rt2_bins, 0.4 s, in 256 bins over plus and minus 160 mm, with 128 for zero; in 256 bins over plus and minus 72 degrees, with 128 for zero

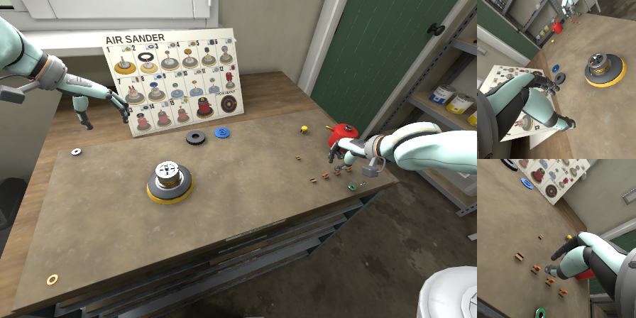R 426 -443 81, 8 0 -100, 100 0 8, 6, tips 13 26 105, 13 52 106, 5 37 62. L 649 100 166, 0 0 -100, -17 99 0, 62, tips 12 -2 105, 20 -76 105, 5 -77 106. Base. Head -21 36. Camera 193 -33 478, 61 -29 -74, -35 -93 8

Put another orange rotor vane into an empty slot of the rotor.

0 128 128 121 128 128 128 237 128 128 128 128 128 128 128 128 128 128 128 128 128 128 128 58 128 128 128 128 128 128 128 128 128 128 128 128 128 128
